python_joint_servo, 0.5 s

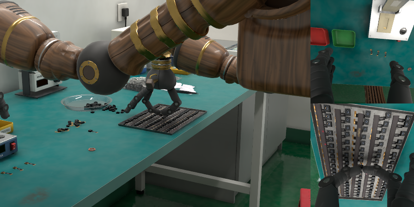R joints 20 14 86 14 -106 -11, 558 -339 17, 1 0 -100, 98 18 1, 3, tips 0 -12 129, 23 101 130, 0 9 131, -23 100 130. L joints 50 0 59 0 -109 90, 699 237 137, 0 0 -100, 0 -100 0, 126, tips 0 76 145, 23 -74 147, 0 -74 147, -23 -74 147. Torso joints 733. Camera -157 994 485, 46 -84 -28, -88 -48 0
right.servo_j([0.356, 0.251, 1.505, 0.248, -1.854, -0.198])
right.gripper.move(0.003)
right.move_thumb(0.000, -0.012, 0.129)
right.move_index(0.023, 0.101, 0.130)
right.move_middle(0.000, 0.009, 0.131)
right.move_ring(-0.023, 0.100, 0.130)
left.servo_j([0.876, 0.000, 1.022, 0.000, -1.897, 1.571])
left.gripper.move(0.126)
left.move_thumb(0.000, 0.076, 0.145)
left.move_index(0.023, -0.074, 0.147)
left.move_middle(0.000, -0.074, 0.147)
left.move_ring(-0.023, -0.074, 0.147)
torso.move(0.733)

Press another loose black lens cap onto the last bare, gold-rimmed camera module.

right.servo_j([0.351, 0.248, 1.485, 0.243, -1.829, -0.202])
right.gripper.move(0.001)
right.move_thumb(0.000, -0.009, 0.127)
right.move_index(0.023, 0.103, 0.128)
right.move_middle(0.000, 0.004, 0.129)
right.move_ring(-0.023, 0.101, 0.130)
left.servo_j([0.876, 0.000, 1.021, 0.000, -1.897, 1.571])
